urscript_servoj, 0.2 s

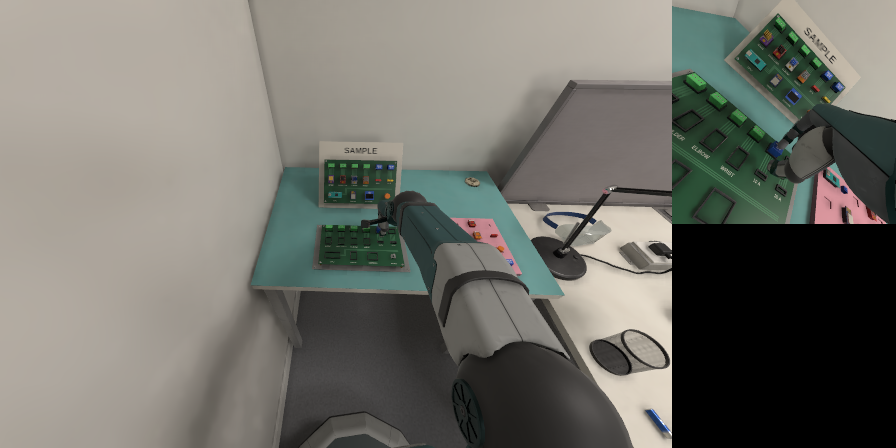R joints -82 39 77 26 1, 139 688 51, -1 1 -100, 15 99 1, 11, tips 15 28 124, 15 65 125, 6 43 74. Torso joints 477. Base. Head 83 49. Camera -51 249 606, 7 65 -76, 99 -11 0
servoj([-1.4338, 0.6799, 1.3484, 0.4575, 0.0190])
rq_move(225)
set_thumb([0.015, 0.028, 0.124])
set_index([0.015, 0.065, 0.125])
set_middle([0.006, 0.043, 0.074])
set_torso([0.477])
set_base([0.000, 0.000, 0.0000])
set_head([1.4561, 0.8612])

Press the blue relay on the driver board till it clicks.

servoj([-1.4337, 0.7000, 1.3691, 0.4281, 0.0186])
rq_move(223)
set_thumb([0.015, 0.027, 0.124])
set_index([0.015, 0.066, 0.126])
set_base([0.000, 0.000, 0.0001])
set_head([1.4578, 0.8615])
